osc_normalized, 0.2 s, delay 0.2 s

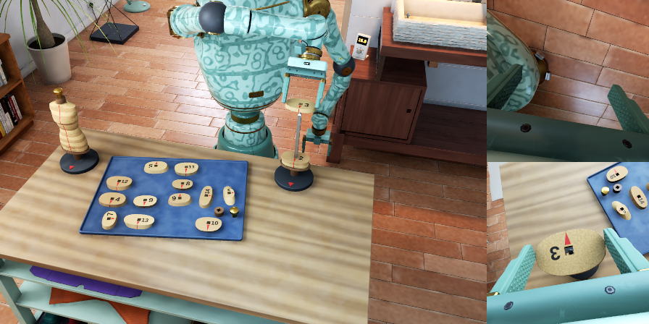R 542 10 1142, 54 -35 -76, -54 -84 0, 88. L 12 359 462, 0 0 -100, 47 88 0, 110. Base. Camera 1567 -459 1862, -73 21 -65, 28 96 0

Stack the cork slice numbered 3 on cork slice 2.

[0.002, 0.001, -0.082, 0.000, 0.000, 0.000, -0.47, 0.000, 0.000, 0.000, 0.000, 0.000, 0.000, -1.00, 0.000, 0.000, 0.000]
